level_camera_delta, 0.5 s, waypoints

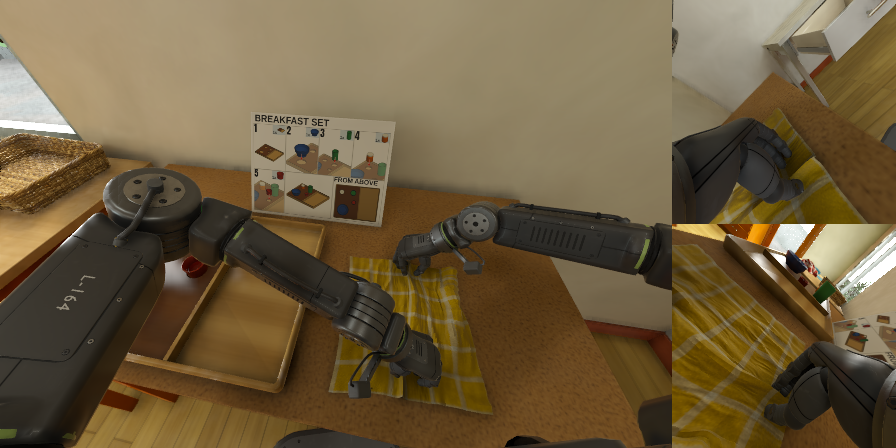R 166 492 328, -1 100 0, -98 -1 20, 15, tips 13 14 104, 18 40 105, 4 43 105, -10 39 102, -24 41 92. L 132 492 110, 2 100 0, -98 2 20, 25, tips 13 -16 105, 18 -57 105, 3 -49 105, -11 -48 103, -23 -50 92. Base. Camera 505, 0 71 70, 100 0 0

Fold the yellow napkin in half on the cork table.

R500497500500500500485t500511501i500497499m500495500r500498500l500500500 L500497500500500500487t500495499i500509500m500508500r500509500l500510500 B500500500
